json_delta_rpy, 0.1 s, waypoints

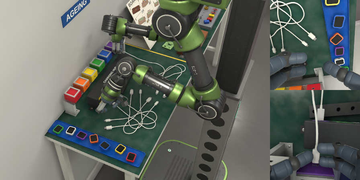R 494 -150 101, -8 -5 -100, -17 99 -3, 6, tips 0 -11 129, 12 12 130, -12 12 130. L 314 286 173, 19 -6 -98, 29 96 0, 25, tips 0 22 130, 12 -21 131, -12 -21 131. Base. Camera -217 1102 1292, 31 -62 -72, -90 -44 0

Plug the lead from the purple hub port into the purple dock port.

{"right": {"position": {"x": 2.7, "y": 0.1, "z": 0.0}, "rotation": {"roll": -0.1, "pitch": -0.4, "yaw": 0.0}, "grip": 0.00, "thumb": {"thumb_x": 0.0, "thumb_y": 2.1, "thumb_z": -1.4}, "index": {"index_x": 0.0, "index_y": -2.4, "index_z": -1.0}, "middle": {"middle_x": 0.0, "middle_y": -2.2, "middle_z": -0.4}}, "left": {"position": {"x": 1.0, "y": -0.3, "z": -0.2}, "rotation": {"roll": -0.5, "pitch": -0.3, "yaw": 0.5}, "thumb": {"thumb_x": 0.0, "thumb_y": 0.2, "thumb_z": 0.1}, "index": {"index_x": 0.0, "index_y": -0.1, "index_z": 0.2}, "middle": {"middle_x": 0.0, "middle_y": -0.1, "middle_z": 0.2}}, "base": {"forward": -0.2, "left": -0.1, "turn_left": 0.0}}
